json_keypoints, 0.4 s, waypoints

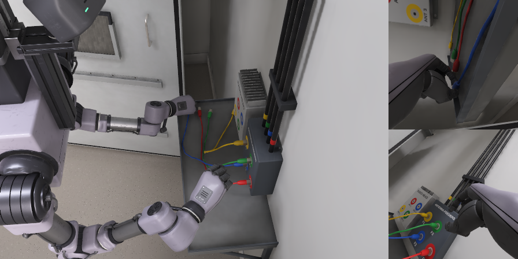R 491 -59 275, 58 60 -55, 34 44 83, 13, tips 15 27 125, 22 67 126, 5 43 74, -11 40 66, -27 38 59. L 432 445 15, 19 72 -67, -98 10 -18, 0, tips 12 -37 124, 22 -60 126, 5 -44 71, -11 -40 63, -27 -37 57. Base. Camera 379 -616 1211, 4 62 -79, 100 -8 -1
{"right": {"points": [421.8, -131.1, 341.3, 485.4, -66.4, 261.0, 496.7, -51.9, 288.4], "thumb": [14.6, 26.8, 124.6], "index": [22.2, 66.6, 125.8], "middle": [5.0, 43.1, 74.4], "ring": [-11.3, 40.5, 66.3], "little": [-27.1, 37.8, 59.2]}, "left": {"points": [409.2, 358.5, 95.3, 422.4, 445.7, 13.3, 442.0, 443.7, 16.8], "thumb": [11.9, -37.3, 123.6], "index": [21.6, -60.4, 125.5], "middle": [5.0, -43.8, 71.0], "ring": [-11.4, -40.1, 63.1], "little": [-27.0, -37.3, 57.1]}, "base": [0.0, 0.0, 0.000]}

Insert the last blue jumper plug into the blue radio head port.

{"right": {"points": [420.8, -131.0, 342.1, 484.4, -66.4, 261.9, 495.7, -51.9, 289.2], "thumb": [14.5, 26.9, 124.6], "index": [22.5, 66.0, 125.9], "middle": [5.0, 43.1, 73.7], "ring": [-11.4, 40.4, 66.4], "little": [-27.3, 37.7, 59.3]}, "left": {"points": [407.9, 355.3, 101.9, 422.1, 441.9, 19.4, 441.6, 439.6, 22.7], "thumb": [18.2, -59.2, 114.8], "index": [19.7, -36.1, 114.4], "middle": [5.0, -43.9, 66.9], "ring": [-11.4, -40.2, 59.1], "little": [-27.0, -37.3, 55.1]}, "base": [0.0, -0.3, 0.000]}
